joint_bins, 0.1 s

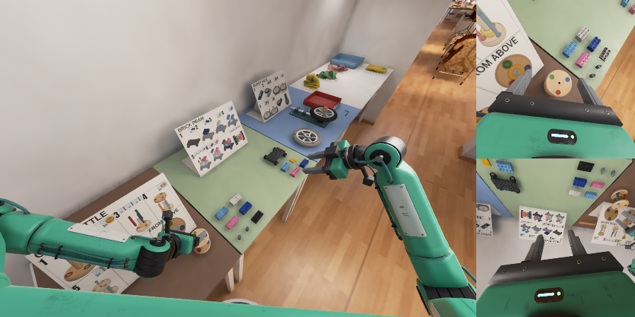R joints 23 36 -10 121 -114 85 -33, 563 -211 1162, 43 59 -69, -89 39 -22, 50. L joints 57 57 -115 136 -7 -68 -80, 396 199 945, 64 -16 -75, -16 -98 7, 96. Torso joints 810. Base. Camera 136 5 1604, 70 4 -71, 6 -100 0

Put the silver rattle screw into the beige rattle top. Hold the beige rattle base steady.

126 129 125 130 127 124 114 116 138 136 135 132 150 129 127 222 128 128 128 128
